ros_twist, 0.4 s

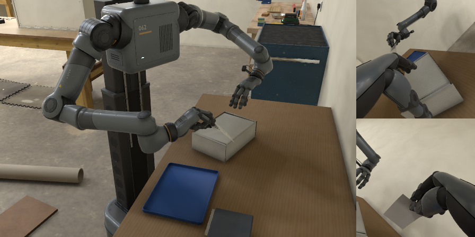R 458 -63 215, 34 81 -48, 17 44 88, 0, tips 17 42 123, 24 55 125, 6 53 124, -14 43 56. L 346 282 136, 0 -33 -94, -11 94 -33, 96, tips 17 13 122, 29 -104 124, 6 -107 125, -18 -107 121. Base. Camera 1067 -804 741, -63 62 -47, 70 71 -2

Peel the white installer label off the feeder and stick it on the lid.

right_twist: {linear: {x: -0.101, y: 0.206, z: -0.008}, angular: {x: -0.02, y: 0.01, z: 0.54}}
right_gripper: {position: 0.000}
right_thumb: {thumb_x: 0.000, thumb_y: 0.000, thumb_z: 0.000}
right_index: {index_x: 0.000, index_y: 0.000, index_z: 0.000}
right_middle: {middle_x: 0.000, middle_y: 0.000, middle_z: 0.000}
right_ring: {ring_x: 0.000, ring_y: 0.000, ring_z: 0.000}
left_twist: {linear: {x: 0.000, y: 0.000, z: 0.000}, angular: {x: 0.00, y: 0.00, z: 0.00}}
left_gripper: {position: 0.096}
left_thumb: {thumb_x: 0.000, thumb_y: 0.000, thumb_z: 0.000}
left_index: {index_x: 0.000, index_y: 0.000, index_z: 0.000}
left_middle: {middle_x: 0.000, middle_y: 0.000, middle_z: 0.000}
left_ring: {ring_x: 0.000, ring_y: 0.000, ring_z: 0.000}
cmd_vel: {linear: {x: 0.000, y: 0.000}, angular: {z: 0.000}}
